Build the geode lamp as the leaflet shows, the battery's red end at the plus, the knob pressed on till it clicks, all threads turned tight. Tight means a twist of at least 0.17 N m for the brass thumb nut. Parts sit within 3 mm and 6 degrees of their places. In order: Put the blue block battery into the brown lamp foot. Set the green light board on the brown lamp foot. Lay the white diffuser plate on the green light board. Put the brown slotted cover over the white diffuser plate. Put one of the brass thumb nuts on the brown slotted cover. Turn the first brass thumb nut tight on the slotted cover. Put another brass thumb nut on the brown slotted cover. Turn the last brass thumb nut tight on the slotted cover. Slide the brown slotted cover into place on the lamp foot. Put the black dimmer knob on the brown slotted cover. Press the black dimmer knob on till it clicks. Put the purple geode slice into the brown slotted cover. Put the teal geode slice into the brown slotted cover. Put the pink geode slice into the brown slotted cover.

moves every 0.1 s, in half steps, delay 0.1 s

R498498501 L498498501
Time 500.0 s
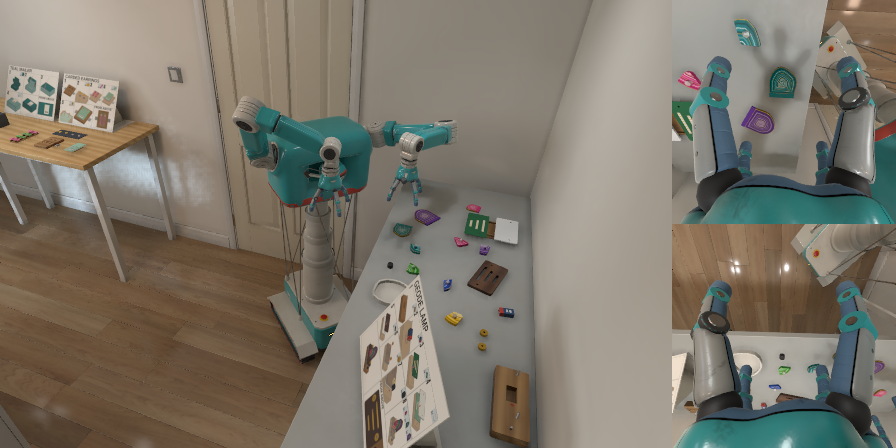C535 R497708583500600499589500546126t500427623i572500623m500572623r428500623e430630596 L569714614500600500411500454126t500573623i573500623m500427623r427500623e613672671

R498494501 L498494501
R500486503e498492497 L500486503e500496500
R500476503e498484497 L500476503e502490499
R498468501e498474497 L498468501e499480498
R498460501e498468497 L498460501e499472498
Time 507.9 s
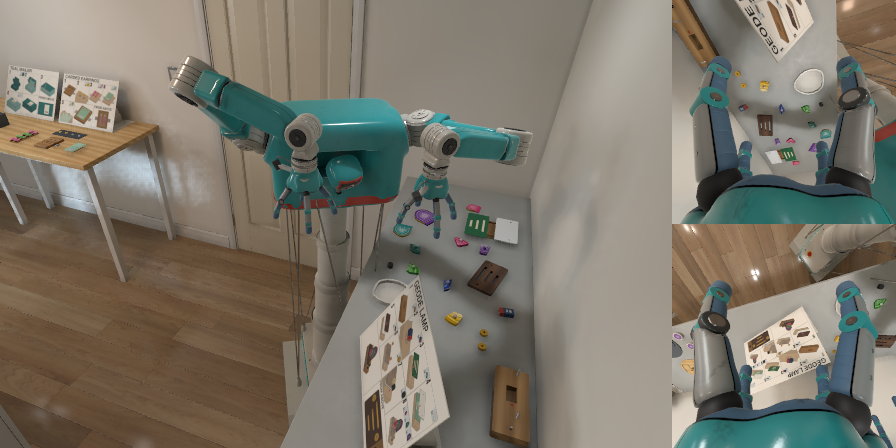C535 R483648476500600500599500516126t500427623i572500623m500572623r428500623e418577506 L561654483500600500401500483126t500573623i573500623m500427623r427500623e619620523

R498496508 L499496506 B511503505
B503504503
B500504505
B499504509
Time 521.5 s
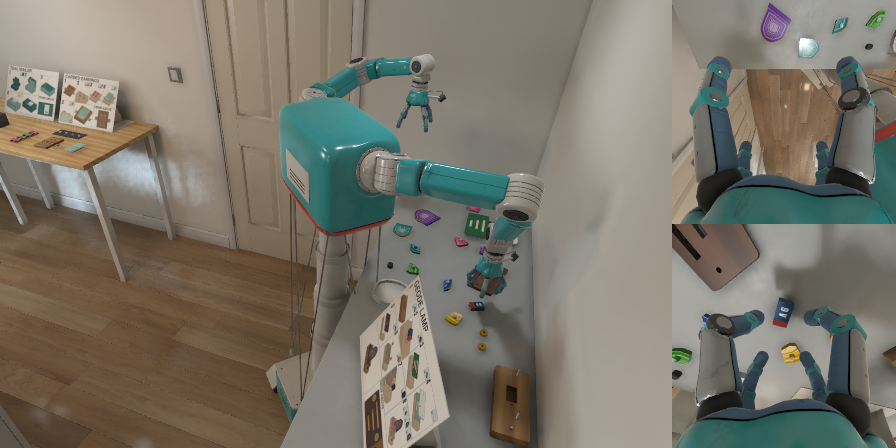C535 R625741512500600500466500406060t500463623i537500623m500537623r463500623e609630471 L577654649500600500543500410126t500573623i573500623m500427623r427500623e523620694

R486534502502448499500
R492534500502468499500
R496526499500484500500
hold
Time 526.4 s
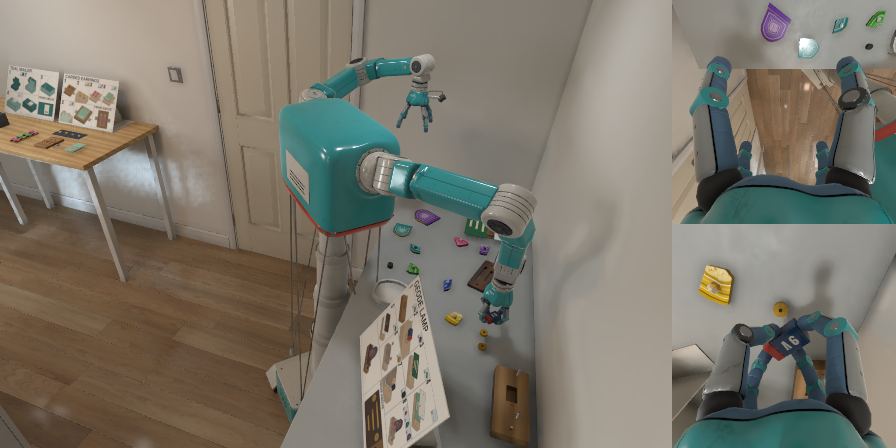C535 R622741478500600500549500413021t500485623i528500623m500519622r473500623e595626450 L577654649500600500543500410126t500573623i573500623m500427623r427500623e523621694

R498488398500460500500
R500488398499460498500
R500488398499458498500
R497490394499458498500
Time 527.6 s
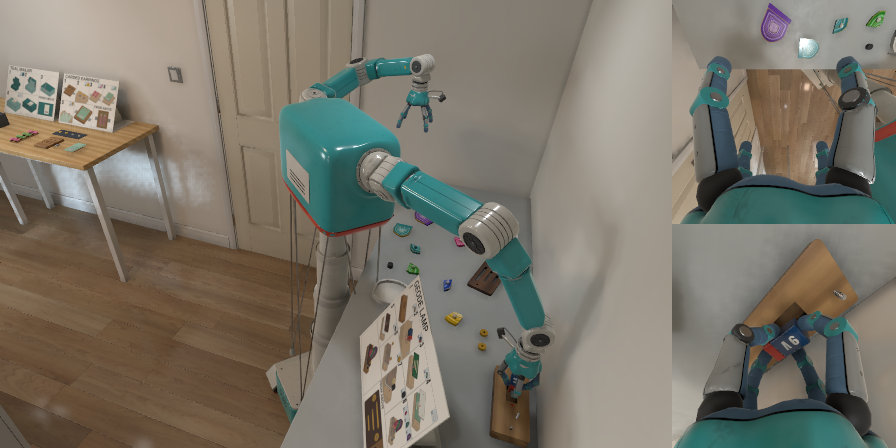C535 R621746425500600500594500465021t500485623i528500623m500519622r473500623e582632439 L577654649500600500543500410126t500573623i573500623m500427623r427500623e523621694

Ri485499495r515499495e497504499
Ri485499495r515499495
Ri485499495r515499495
R500496500497498497500i485498494m501485493r515498494
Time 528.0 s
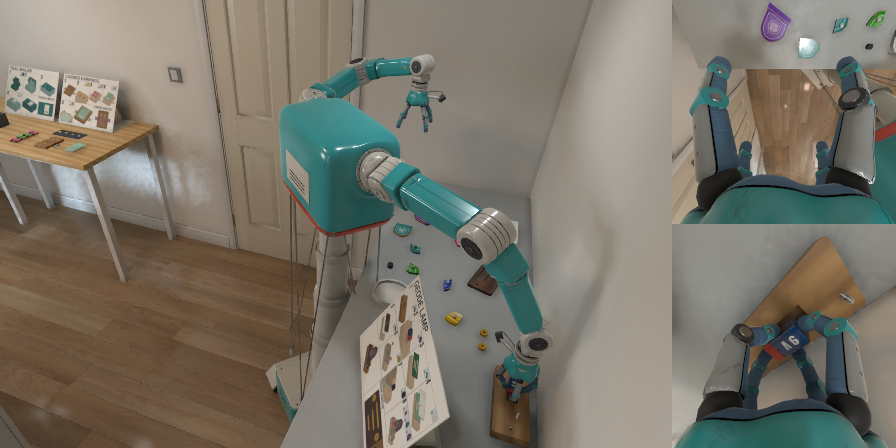C535 R621748425500600500594500466021t500485623i528500623m500519622r473500623e582634439 L577654649500600500543500410126t500573623i573500623m500427623r427500623e523621694

R501500502491494492500i485498494m501485493r515498494
R501502504486492488500i485498495m501485494r515498495
R502506506483492486500i485498495m501485493r515498495
R502508506483492486500i485498495m501485493r515498495e516494512
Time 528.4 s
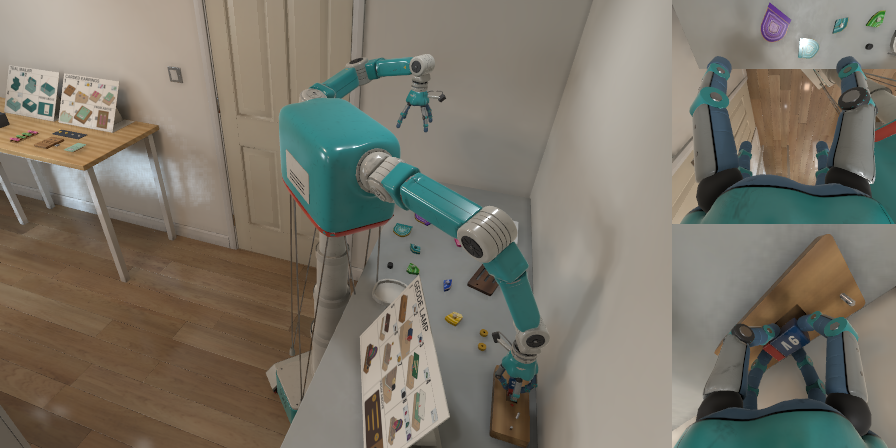C535 R621748425506600494595493470021t500485623i528500622m500519622r473500623e582633439 L577654649500600500543500410126t500573623i573500623m500427623r427500623e523621694

R500510506486490488500i485498495m501485493r515498495e519498513
R502514506491492490500i485498495m501485493r515498495e519506513
R499518503i485498495m501485493r515498495
R498516501i485498495m501485493r515498495
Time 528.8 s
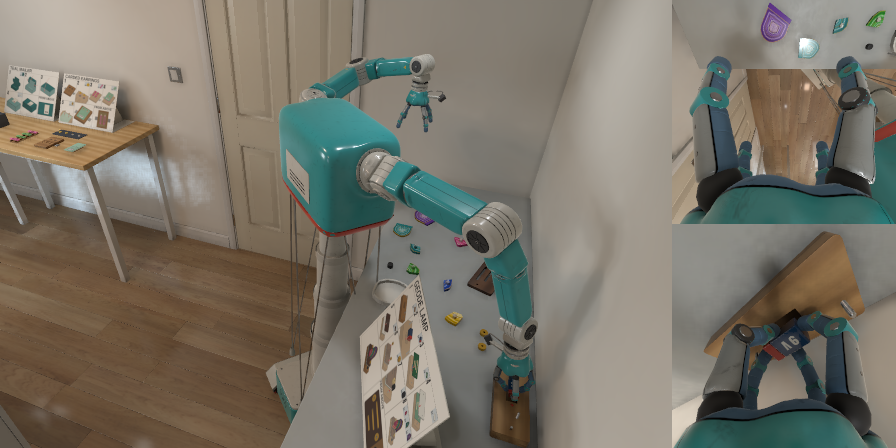C535 R622751426515598484596481478021t500485623i528500623m500519623r473500623e585632442 L577654649500600500543500410126t500573623i573500623m500427623r427500623e523621694

R497512499i485498495m501485493r515498495
R498506501i485498495m501485493r515498495
R497506503i485498495m501485493r515498495
R497506505503500501500i485498495m501485493r515498495
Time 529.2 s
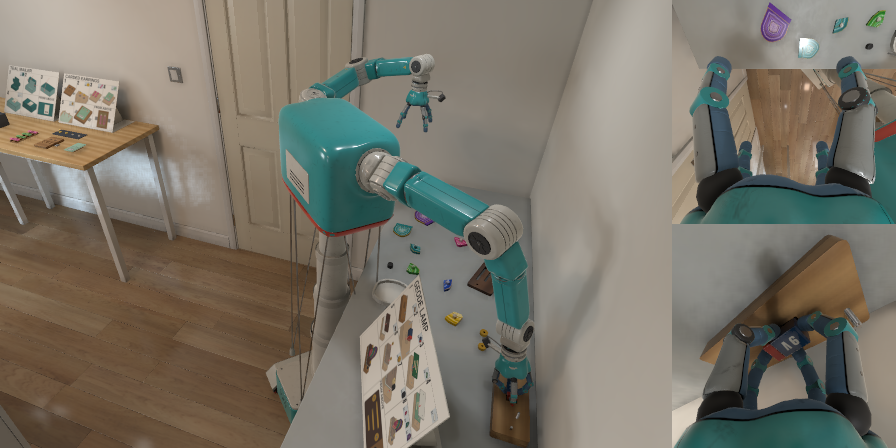C535 R622753426516597484596481478021t500485623i528500623m500519623r472500623e586634442 L576654649500600500543500410126t500573623i573500623m500427623r427500623e523621694

R497506505503500503500i485498495m501485492r515498494
R499508503506500506500i485498495m501484492r515498494
R500508500511500509500i485498495m501484492r515498494
R502510499514500510500i485498495m501484492r515498494
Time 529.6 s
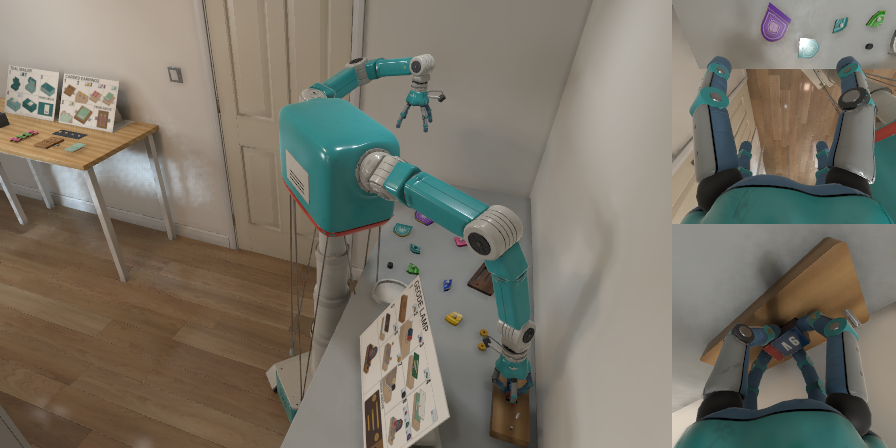C535 R622753427514598486596483477021t500485623i528500622m500520622r472500623e586635442 L576654649500600500543500410126t500573623i573500623m500427623r427500623e523621694

R502510499511498509500i485498495m501484492r515498494
R503512501511498509500i485498495m501484492r515498494
R503514503511498509500i485498495m501484492r515498495e482534489 Le500500500
R502512499510500505500i485498495m501484492r515498495e471536482
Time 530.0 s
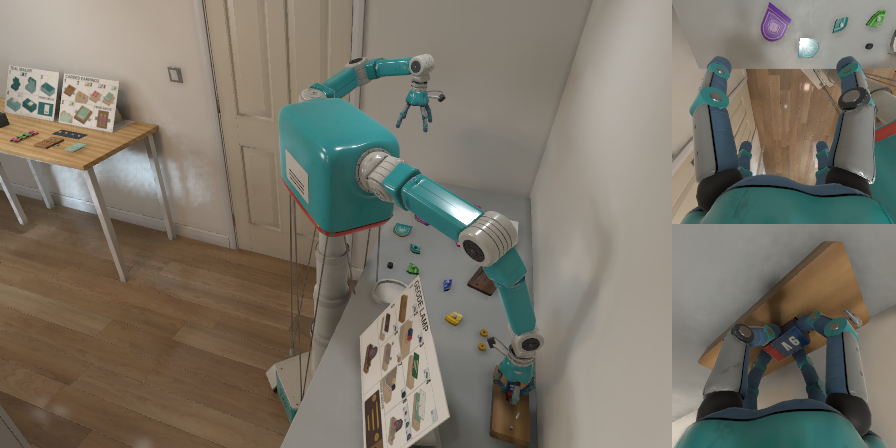C535 R622754427506600495597493476021t500485622i528500622m500520622r473500622e584638440 L576654649500600500543500410126t500573623i573500623m500427623r427500623e523621694

Ri485498495m501484492r515498495e479530486
Ri485498495m501485493r515498495
Ri485498495m501485493r515498495
Ri485498495m501484493r515498495
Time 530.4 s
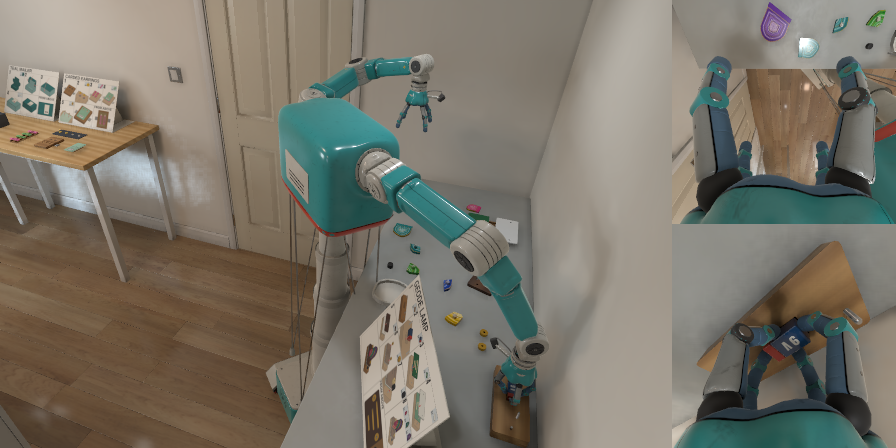C535 R622754426503600499597496476021t500485622i528500623m500520622r472500622e580642438 L576654649500600500543500410126t500573623i573500623m500427623r427500623e523621694

Ri485498495m501484493r515498495
R500510500502500499500i485498495m501484493r515498495
Ri485498495m501484493r515498495
Ri485498495m501484493r515498495
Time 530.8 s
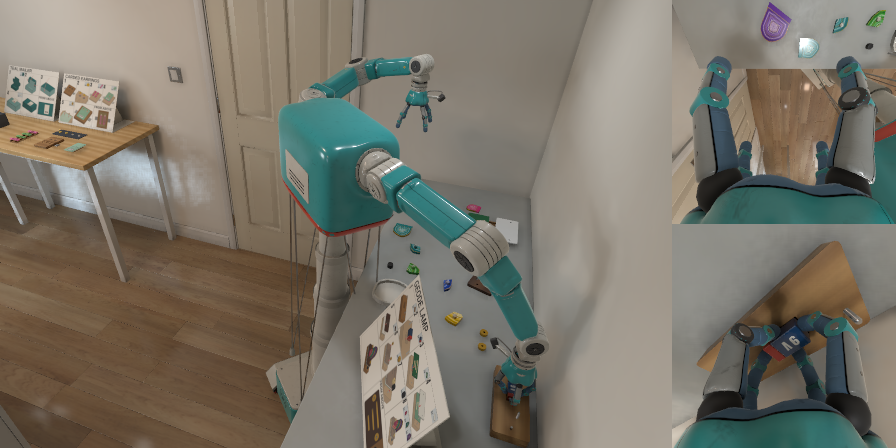C535 R622754426503600499597497476021t500485622i528500623m500520622r473500622e580642438 L576654649500600500543500410126t500573623i573500623m500427623r427500623e523621694

R500508500i485498495m501484493r515498495
R500496500i485498495m502484492r515498495
R500488500i485498495m502484492r515498495
R497486497503498497500i485498495m502485492r515498495e479498486 Le500498500
R495484489505498494500i485498495m502485493r515498495e462506478
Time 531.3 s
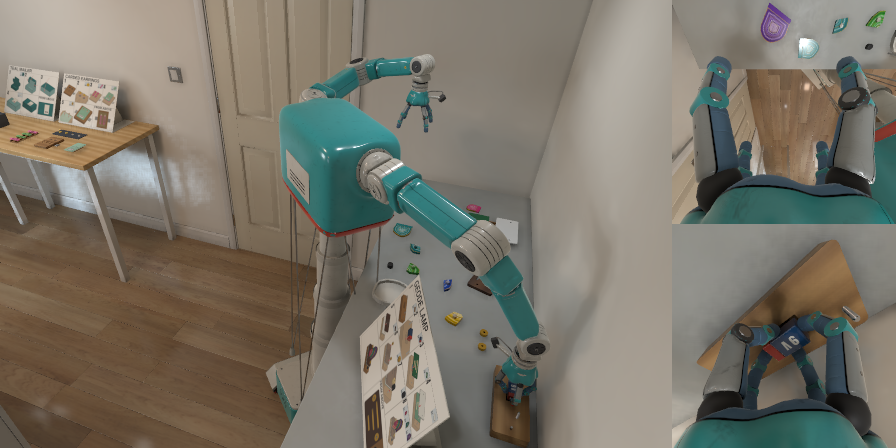C535 R623753426504600500597496476021t500485623i528500623m500519622r473500622e579641437 L577654649500600500543500410126t500573623i573500623m500427623r427500623e523621694

R494488487503498495500i485498495m502485493r515498495e467506483
Ri485498495m502485493r515498495
R502498499i485498495m502485493r515498495
Ri485498495m502485493r514498495
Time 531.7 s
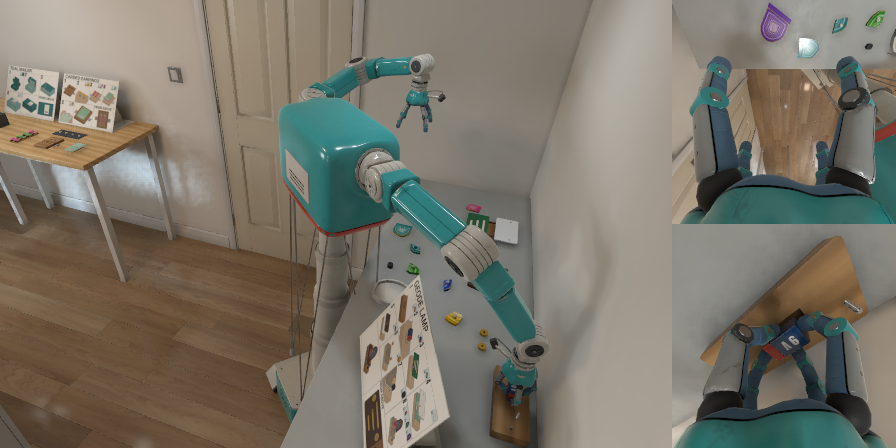C535 R622752425506600501597495477021t500485623i528500623m500519622r473500622e574642434 L576654649500600500543500410126t500573623i573500623m500427623r427500623e523620694

Ri485498495m502485493r514498495
R498496501495502497500i485498495m502485493r514498495
R497496505487502493500i485498495m502485493r514498495
R498498507482502491500i485498495m502485493r514498495
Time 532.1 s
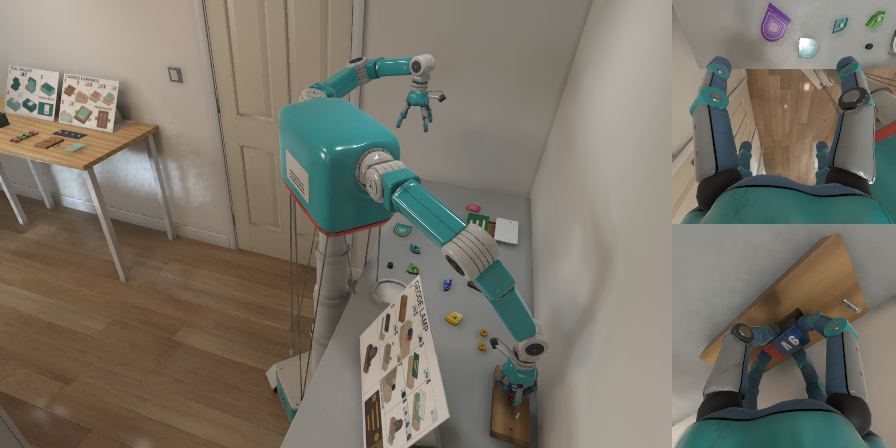C535 R622751425507600498597493477021t500485623i528500623m500519622r473500622e574642434 L576654649500600500543500410126t500573623i573500623m500427623r427500623e523620694

R499498509479502488500i485498495m502485493r514498495
R498498507482502489500i485498495m502485493r514498495
R500500506487502491500i485498495m502485493r514498495
R499506503i485498495m502485493r514498495
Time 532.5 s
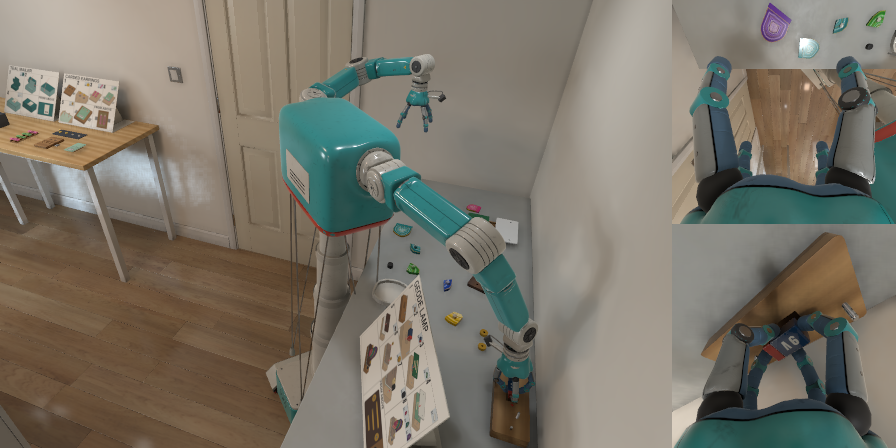C535 R622752426515598485596482478021t500485623i528500623m500519622r473500622e575638435 L577654649500600500543500410126t500573623i573500623m500427623r427500623e523620694

R498510501i485497495m502485493r514497495
R498508501i485497495m502485493r514497495
R497504503i485497495m502485493r514497495
R495502506503500501500i485497495m502485493r514497495
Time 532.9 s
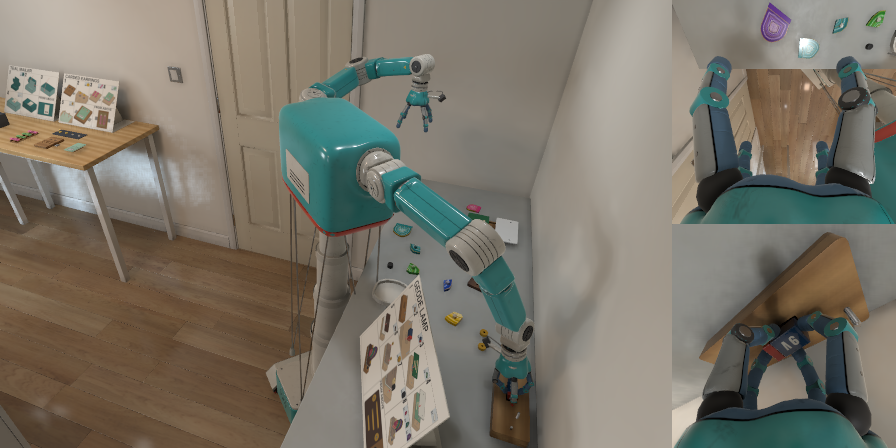C535 R622753426516597483595480478021t500485623i528500623m500519622r473500622e576639435 L576654649500600500543500410126t500573623i573500623m500427623r427500623e523620694

R495504506505500503500i485497495m502485493r514497495
R498506501509500508500i485497495m502485493r514497495
R501508497515500514500i485497495m502485493r514497495
R503510495519500515500i485497495m502485493r514497495
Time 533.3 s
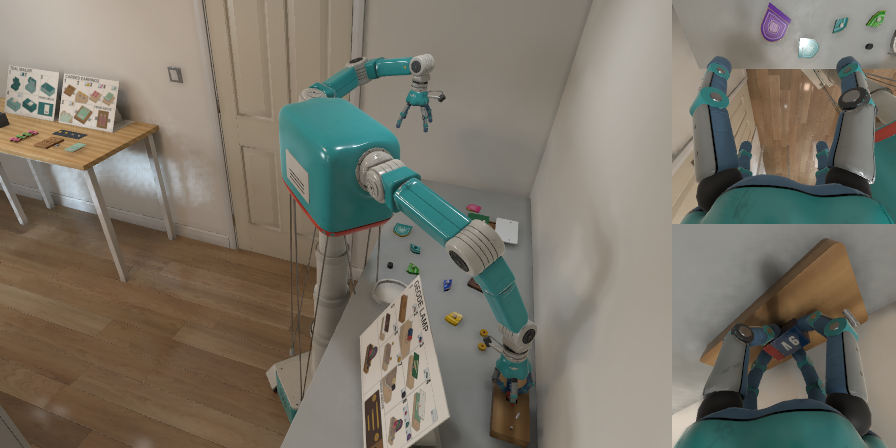C535 R622754427512598487596485476021t500485623i528500623m500519622r473500622e576640435 L576654649500600500543500410126t500573623i573500623m500427623r427500623e523620694

R503510495519500513500i485497494m502485492r514497495
R501510497511500509500i484497494m502485492r514497495
Ri484497494m502485492r514497495
Ri485497495m502485493r514497495
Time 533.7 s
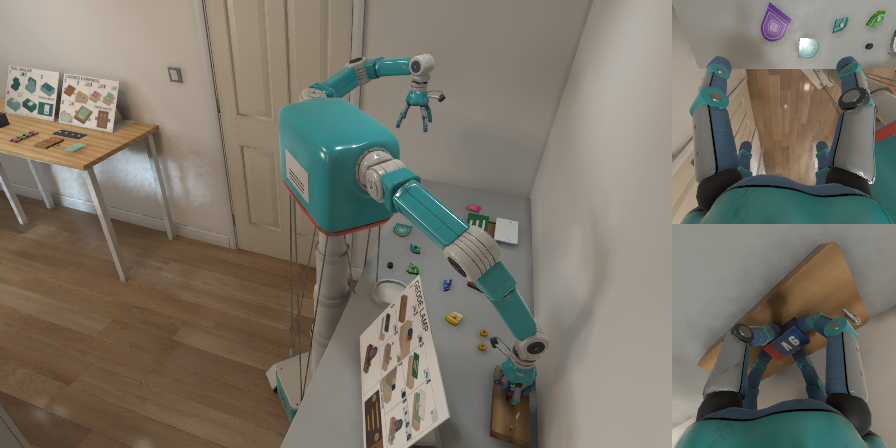C535 R622754427503600498597496475021t500485623i528500622m500519622r473500622e576644435 L576654649500600500543500410126t500573623i573500623m500427623r427500623e523620694

R499508498i485497495m502485493r514497495
Ri484497495m502485493r514497495
Ri484497495m502485493r514497495
R499506498i484497495m502485493r514497496
R499494498i484497494m502485492r514497495
R499482498i484497494m502485493r514497495
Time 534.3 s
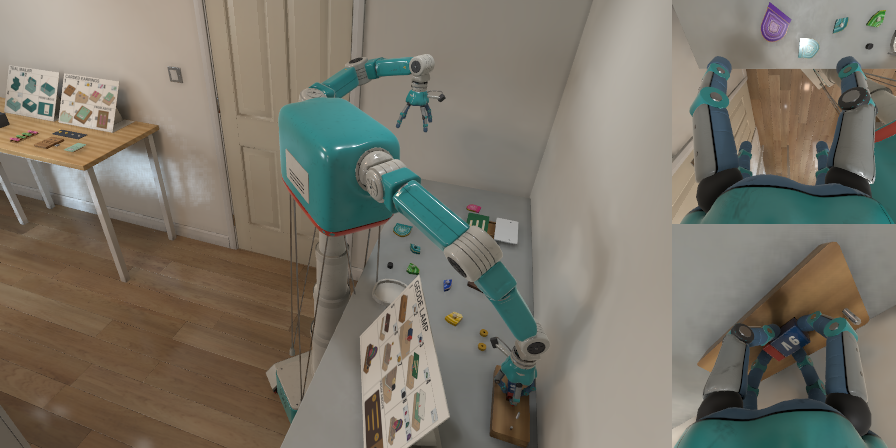C535 R622754427503600498597496475021t500485623i528500623m500519622r472500623e576644435 L576654649500600500543500410126t500573623i573500623m500427623r427500623e523620694

R498478492501500497500i484497494m502485493r514497495
R494482487i485497495m502485493r514497495
R495490489i485497495m502485493r514497495
Ri484497495m502485493r514497495
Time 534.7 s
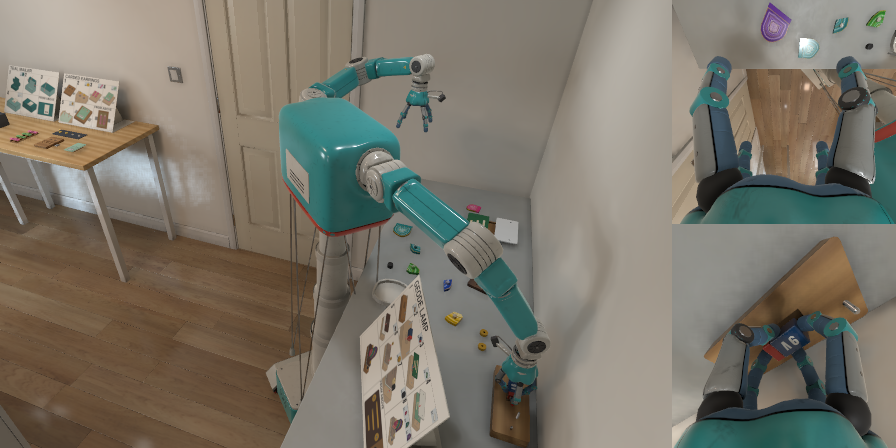C535 R622751425504600499597496475021t500485623i528500623m500519622r472500623e575641435 L576654649500600500543500410126t500573623i573500623m500427623r427500623e523620694

Ri484497494m502485493r514497495
Ri484497494m502485493r514497495
R498498501499498498500i484497494m502485493r514497495
R499498503494500495500i484497494m502485493r514497495
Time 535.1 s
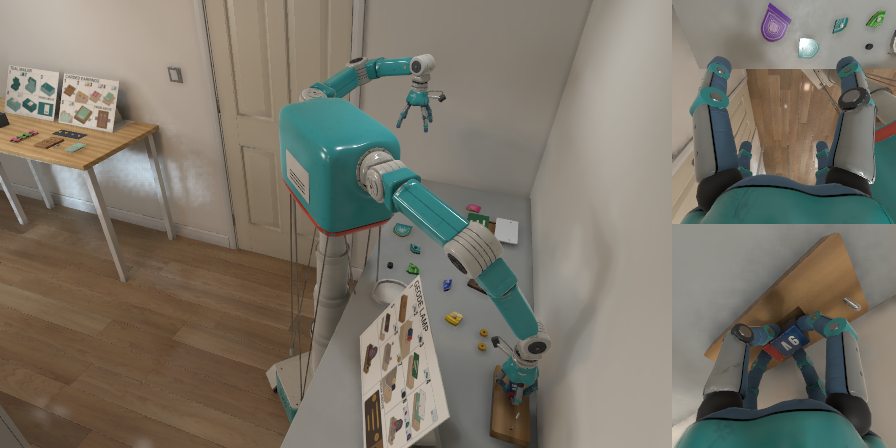C535 R622751425504600499597495475021t500485623i528500623m500519622r472500623e575641435 L577654649500600500543500410126t500573623i573500623m500427623r427500623e523620694

R499498503489500493500i484497494m502485493r514497495
R500500506486500490500i484497494m502485493r514497495
R499502511484500488500i484497494m502485493r514497495
R499502509484502488500i484497494m502486493r514497495
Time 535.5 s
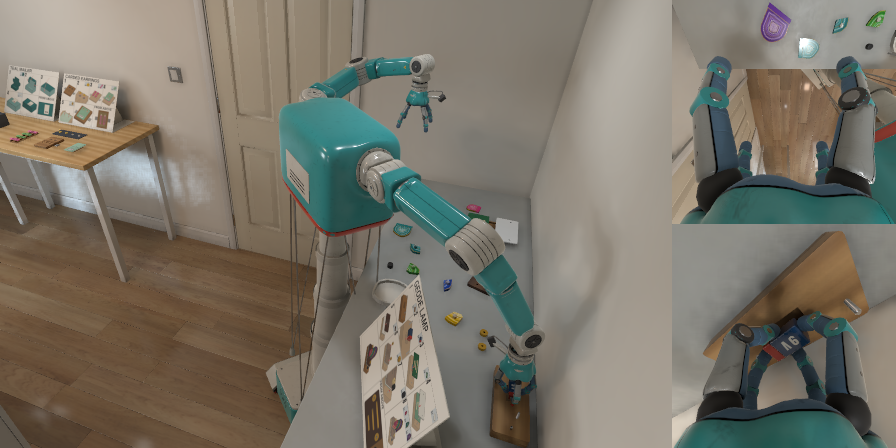C535 R622751425511599490596487476021t500485623i528500623m500519622r472500623e575639435 L577654649500600500543500410126t500573623i573500623m500427623r427500623e523620694

R500504506489502491500i484497494m502486493r514497495
R501508502i484497494m502486493r514497495
R498510501i484497494m502486493r514497495
R496506501i484497494m502486493r514497495
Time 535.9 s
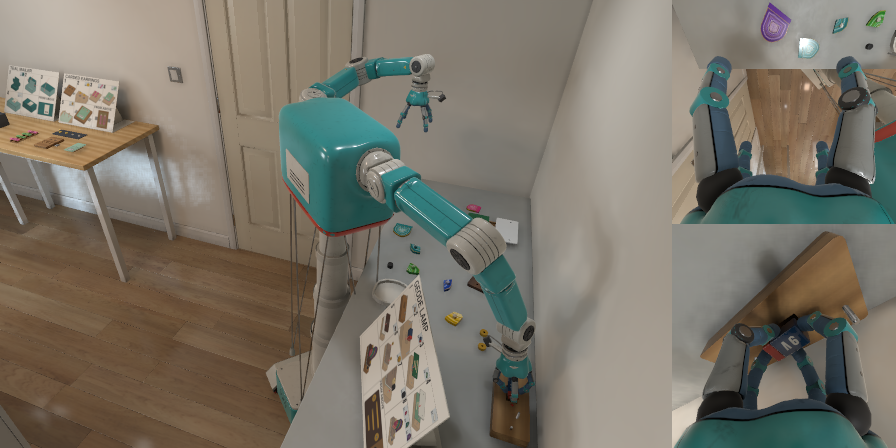C535 R622753426516597483595481477021t500485623i528500623m500519622r472500623e576639435 L577654649500600500543500410126t500573623i573500623m500427623r427500623e523620694

R495502504i484497494m502486493r514497495
R495502506i485497495m502486494r514497495
R497504505503500503500i485497495m502486493r514497495
R500506500511500509500i485497495m502486493r514497495
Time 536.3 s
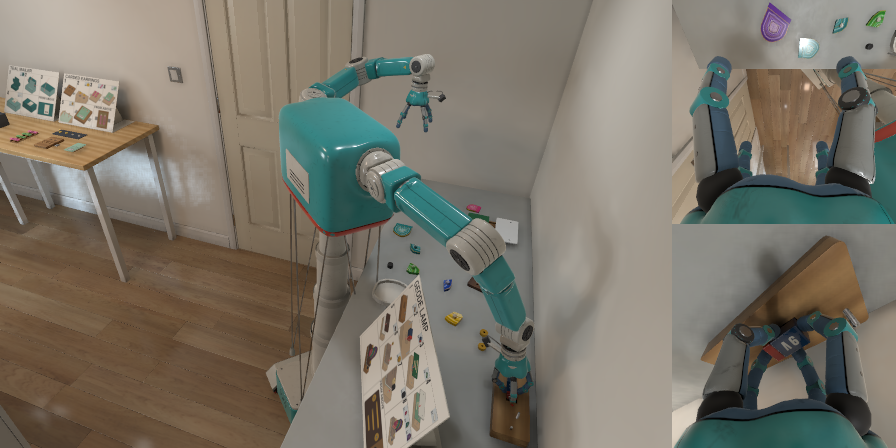C535 R622753427515597483595481477021t500485623i528500622m500520622r472500623e576639435 L576654649500600500543500410126t500573623i573500623m500427623r427500623e523620694

R501508496517500514500i485497495m502485493r514497495
R503510495519500515500i485497495m502485493r514497495
R503510495519498513500i485497495m502485493r514497495
R503510497511498507500i484497494m502485493r514497495
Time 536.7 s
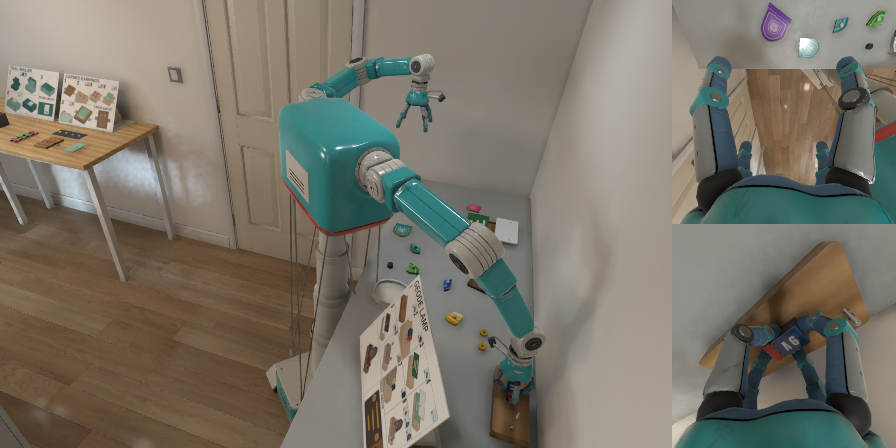C535 R622754427506600495597493475021t500485623i528500623m500520622r472500623e576642436 L576654649500600500543500410126t500573623i573500623m500427623r427500623e523620694

Ri484497494m502485493r514497495
Ri484497494m502485493r514497495
Ri484497494m502486493r514497495
R499508498502500499500i484497494m502486493r514497495
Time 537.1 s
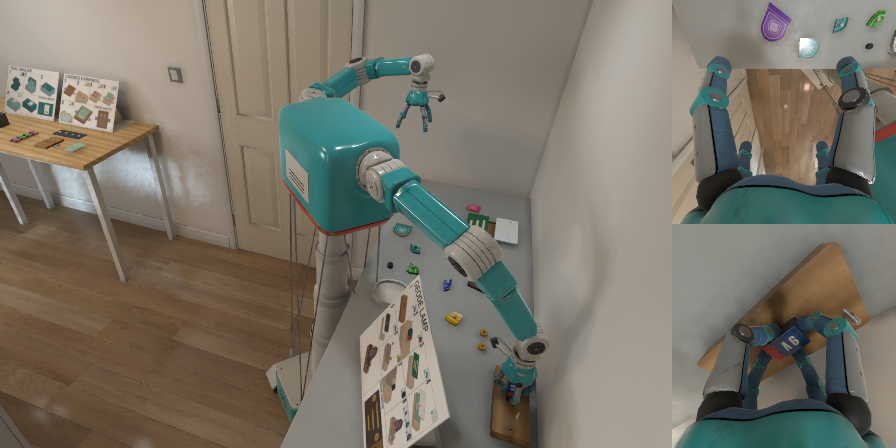C535 R622754427503600498597496475021t500485623i528500623m500519622r472500623e576644436 L576654649500600500543500410126t500573623i573500623m500427623r427500623e523620694

Ri484497494m502486493r514497495
Ri484497494m502486493r514497495
Rt500509496i488498496m502489495r511497497
R500506500t500503499i496499499m501496499r504499499
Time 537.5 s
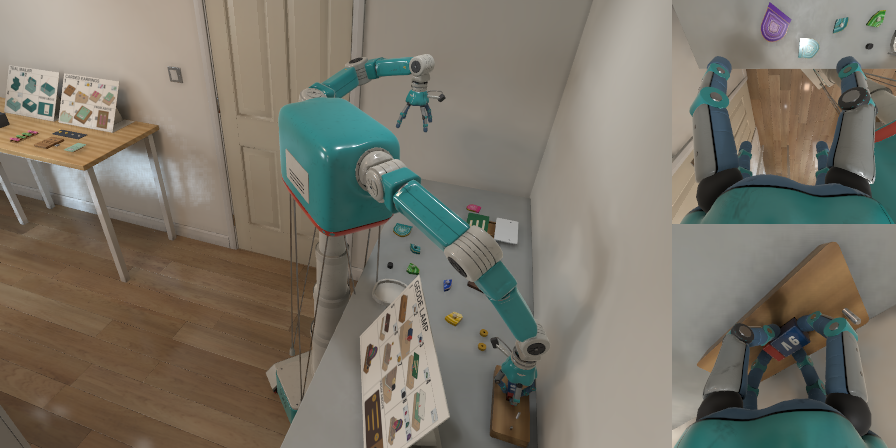C535 R622754427503600499597497475021t500485623i528500623m500520622r472500623e576644436 L576654649500600500543500410126t500573623i573500623m500427623r427500623e523620694

R500504500t500499500i501500500m500501500r499500500
Rt500498500i502500500m500502500r498500500
Rt500496500i503500500m500503500r497500500
Rt500495500i504500500m500504499r496500500
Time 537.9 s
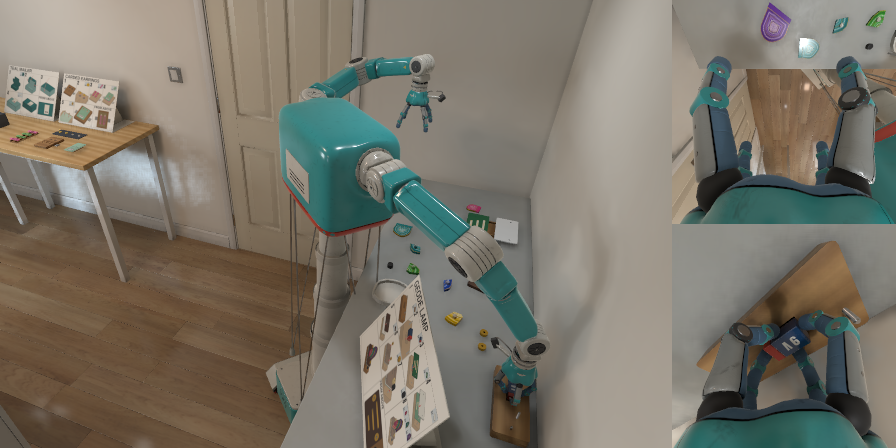C535 R623754427503600499597497475025t500484622i530500623m500522623r471500622e576644436 L576654649500600500543500410126t500573623i573500623m500427623r427500623e523620694

Rt500483501i510500500m500509500r489500501
Rt500481501i511500501r488500501
Rt500482501i511500501r487500501
Rt500486500i504500500r490500500
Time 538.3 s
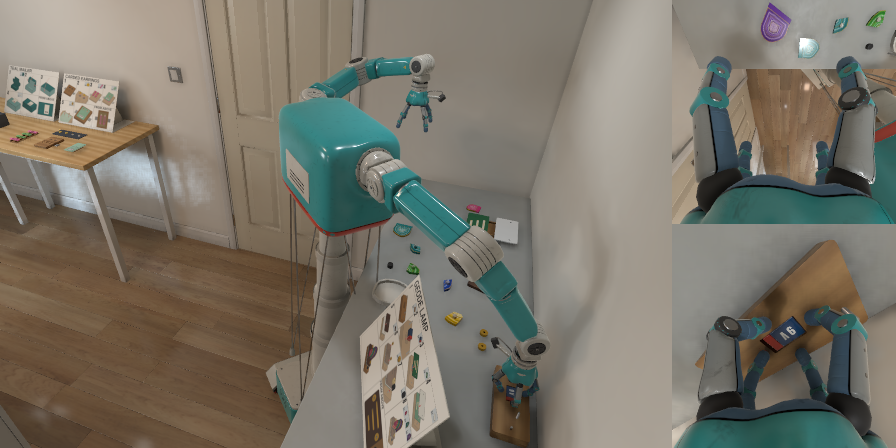C535 R623754427504600499597496475046t500470622i539500623m500530623r464500623e576644436 L576654649500600500543500410126t500573623i573500623m500427623r427500623e523620694

Rt500497501i496500500r502500501
Rt500502501
Rt500503501
Rt500504501i495500500r505500500
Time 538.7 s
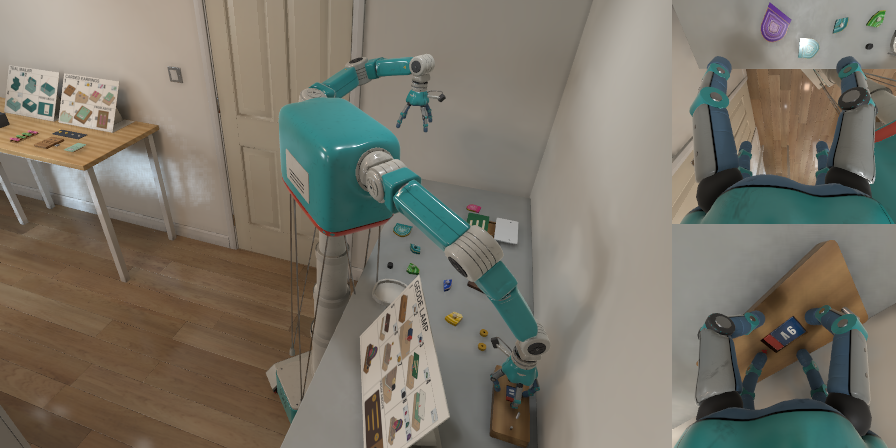C535 R623754427503600499597496475053t500465623i537500623m500531623r461500623e576644436 L576654649500600500543500410126t500573623i573500623m500427623r427500623e523620694

R498502501i495500500r505500500
R500488500r506500500
R500468500t500503499i496500499m500497499r504500499
R499440504t500501500i499500500m500501501r503500500
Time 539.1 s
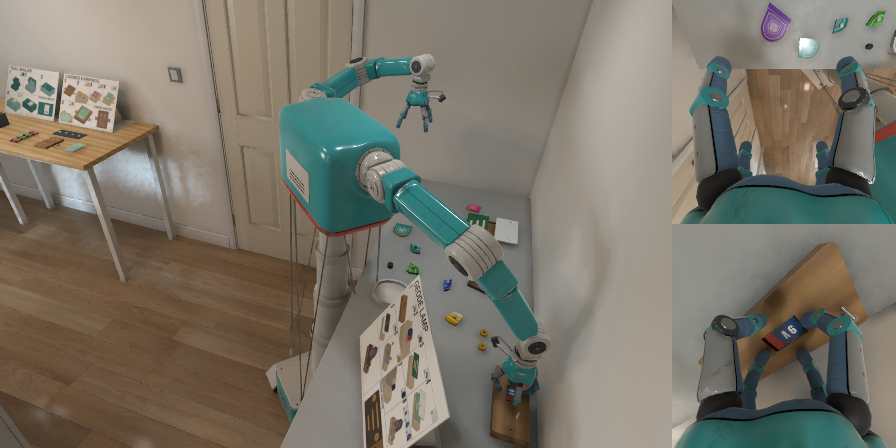C535 R622752427503600499597497475050t500468623i533500623m500531623r466500623e576643435 L577654649500600500543500410126t500573623i573500623m500427623r427500623e523620694

R497422516m500501501
R491430547501500502500t500499500
R488452581
R485468599501500504500
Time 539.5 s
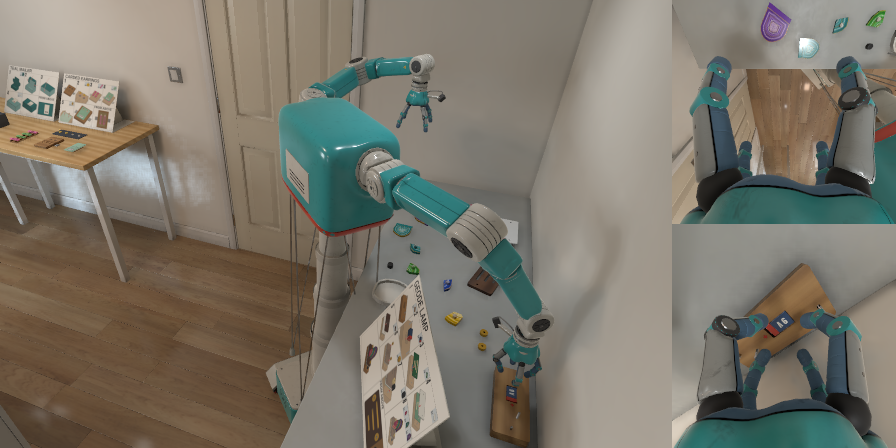C535 R621738434503600499597497475050t500468623i532500623m500532623r468500623e575630435 L576654649500600500543500410126t500573623i573500623m500427623r427500623e523620694

R484476605
R483480606503500501500
R482480604503500503500
R485476595
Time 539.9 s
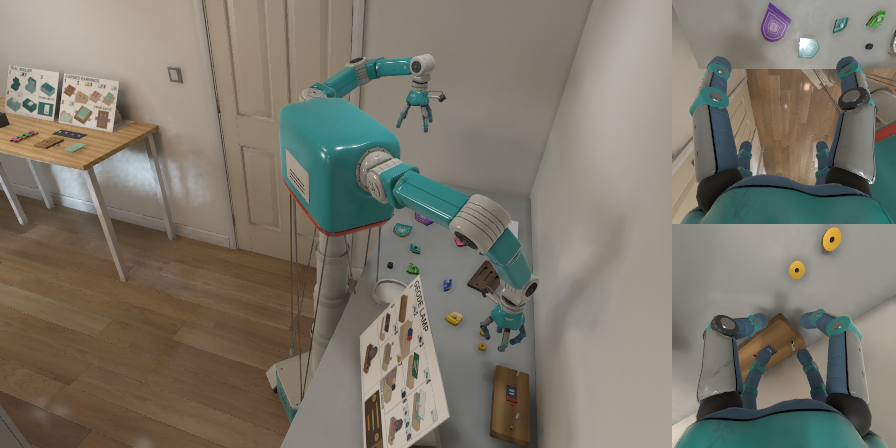C535 R618734457501600500597499475050t500468623i532500623m500532624r469500623e575625436 L577654649500600500543500410126t500573623i573500623m500427623r427500623e523620694

R488472581
R490476562
R493482540
R496488520
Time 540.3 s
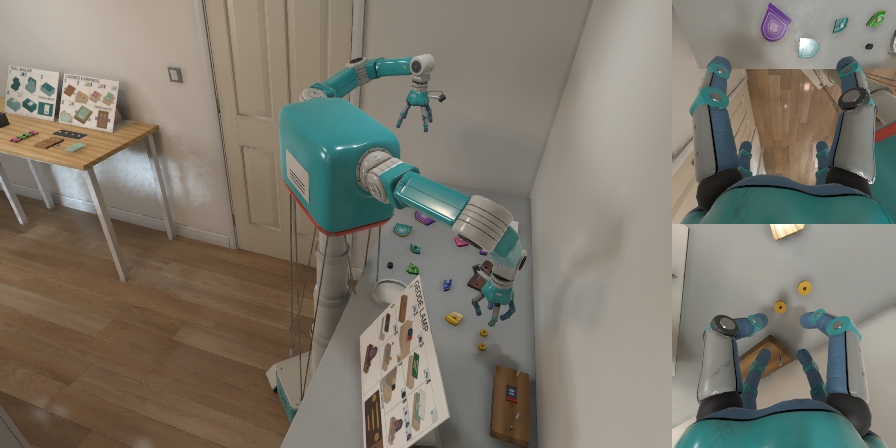C535 R616729473501600500597499475050t500468623i532500623m500532624r469500623e577625437 L577654649500600500543500410126t500573623i573500623m500427623r427500623e523620694

R498494507
hold
hold
hold
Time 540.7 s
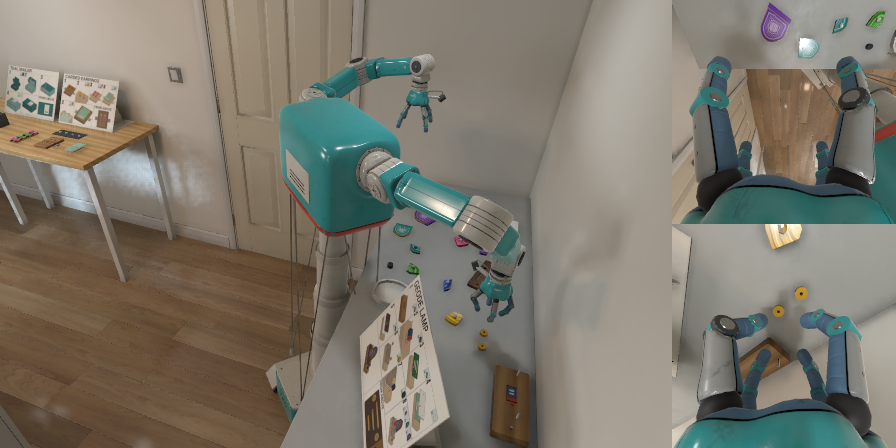C535 R616728475500600500597500475050t500468623i532500623m500532624r469500623e577625437 L577654649500600500543500410126t500573623i573500623m500427623r427500623e523620694

hold
hold
R497500499
hold
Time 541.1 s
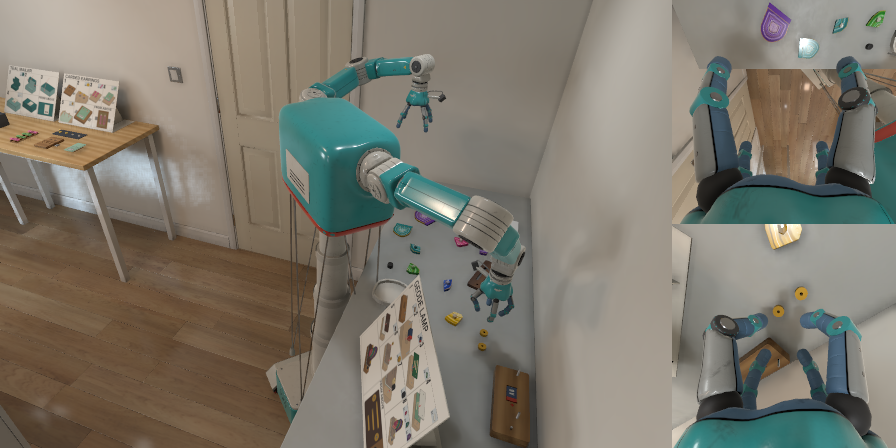C535 R616728475500600500597500475050t500468623i532500623m500532624r469500623e577625437 L577654649500600500543500410126t500573623i573500623m500427623r427500623e523620694

hold
hold
R499498503 L498498501 B500499502
B499499509
B499499521
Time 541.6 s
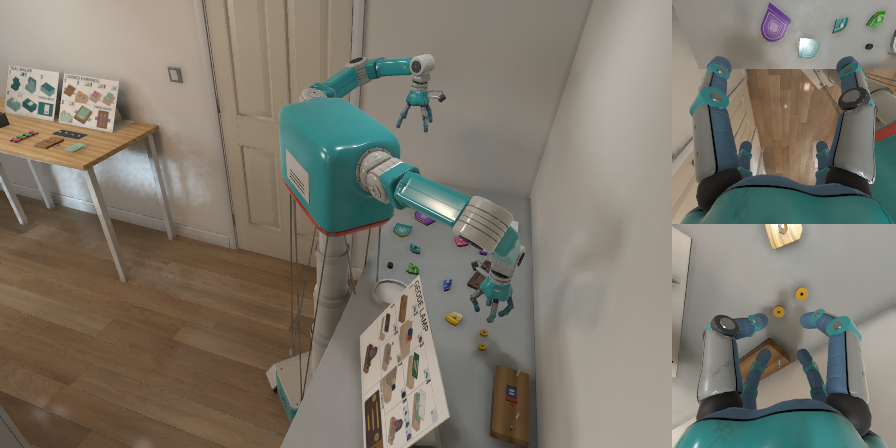C535 R616729475500600500597500475050t500468623i532500623m500532624r469500623e577626437 L577654649500600500543500410126t500573623i573500623m500427623r427500623e523620694

L496496499 B499499532
L494496502 B499500543
R500498502 B499501551
B499502559
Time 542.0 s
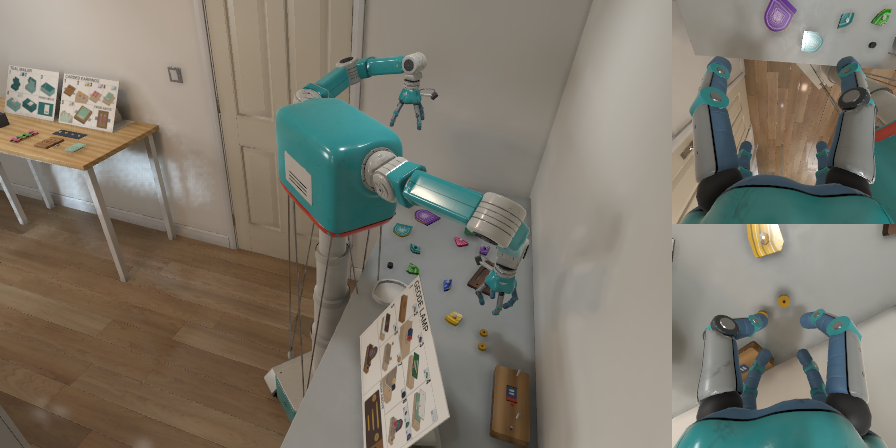C535 R623729484500600500599500484050t500468623i532500623m500532624r469500623e588626443 L568654654500600500551500414126t500573623i573500623m500427623r427500623e511620695

B500504567
R500496500 B500506572
L498498500 B499507576
L498498500500498500500 B499509578
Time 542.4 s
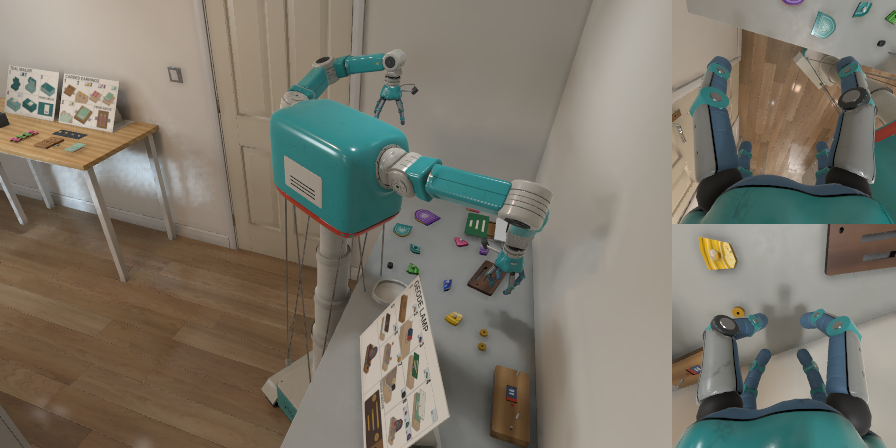C535 R636729507500600500600500503050t500468623i532500623m500532624r469500623e610626460 L551654664500600500566500425126t500573623i573500623m500427623r427500623e486620693

B499512580
B499514577
B499516572
L500498502 B498518565
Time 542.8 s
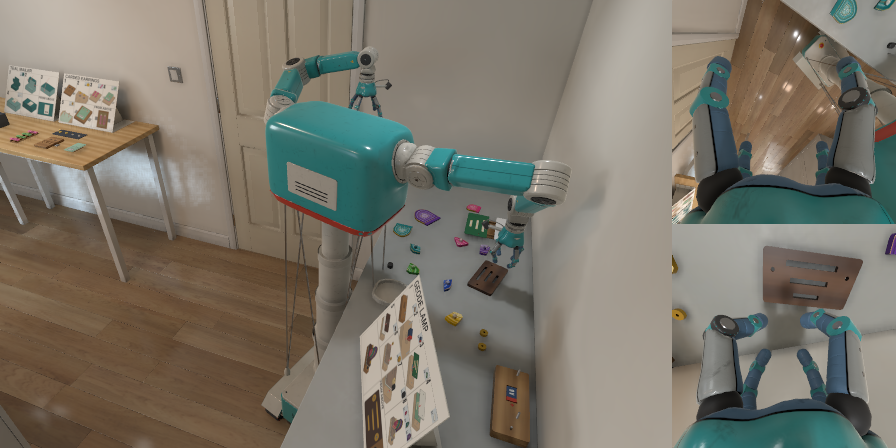C535 R647728539500600500597500526050t500468623i532500623m500532624r469500623e632626488 L527654671500600500582500443126t500573623i573500623m500427623r427500623e458620685

B497520556
B496523549
R499498497 B495525540
B495526533
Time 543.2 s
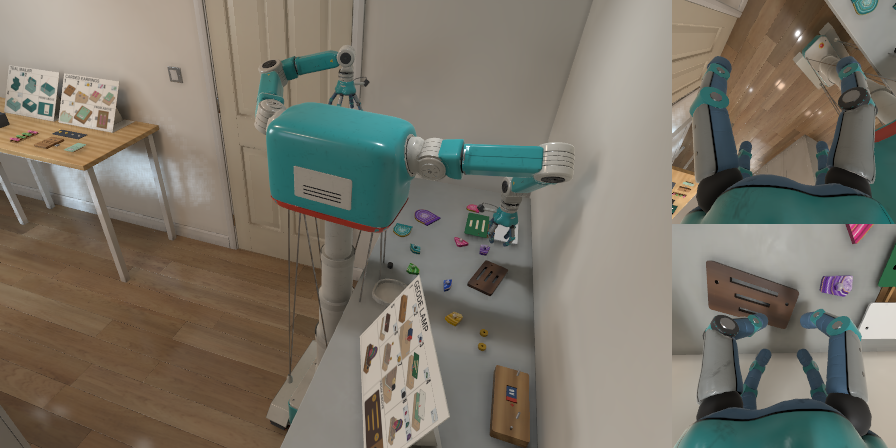C535 R650728566500600500590500543050t500468623i532500623m500532624r469500623e646626513 L508654674500600500591500459126t500573623i573500623m500427623r427500623e438620675

B496527528
L500498500 B496529516
R499498497 L502498501500502500500 B501530506
B514530504
